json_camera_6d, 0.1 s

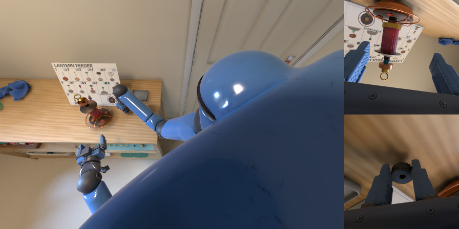R -322 -34 821, -19 41 89, -49 75 -45, 32. L -416 146 601, -47 -49 74, -86 43 -26, 94. Base. Camera 1584, 0 -51 -86
{"right": {"position": [-0.322, -0.034, 0.821], "rotation": [0.854, 0.516, -0.061, -0.485, 0.750, -0.450], "gripper": 0.032}, "left": {"position": [-0.416, 0.146, 0.601], "rotation": [0.194, 0.757, 0.624, -0.864, 0.434, -0.257], "gripper": 0.094}, "base": [0.000, 0.000, 0.000]}

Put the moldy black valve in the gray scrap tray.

{"right": {"position": [-0.301, -0.082, 0.838], "rotation": [0.856, 0.514, -0.056, -0.482, 0.755, -0.445], "gripper": 0.026}, "left": {"position": [-0.416, 0.146, 0.600], "rotation": [0.194, 0.757, 0.624, -0.863, 0.434, -0.257], "gripper": 0.094}, "base": [0.000, 0.000, 0.000]}
